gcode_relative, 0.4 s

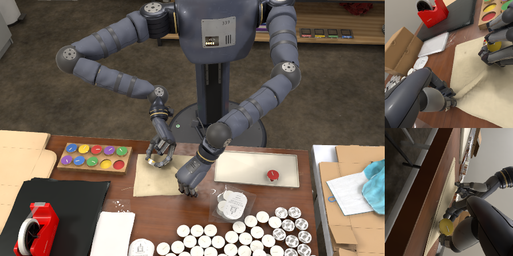R 514 -272 27, 63 -58 -52, 68 73 0, 31, tips 14 22 125, 24 68 126, 7 69 125, -10 42 60, -22 41 54. L 625 -167 17, 0 0 -100, -47 88 0, 0, tips 15 -38 127, 21 -52 126, 4 -51 127, -13 -47 122, -28 -49 109. Base. Camera 1263 -165 1032, -66 2 -76, 10 99 -5

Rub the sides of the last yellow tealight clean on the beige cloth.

T1 G91 G1 X-33.2 Y-43.7 Z26.2 A7.6 B7.4 C-0.9 S17.3
T1 M100 (thumb) 0.1 -0.6 0.0
T1 M100 (index) 0.3 0.8 0.1
T1 M100 (middle) 0.0 0.8 0.5
T1 M100 (ring) -0.3 -0.8 1.4
T1 M100 (little) 0.9 -0.6 1.5
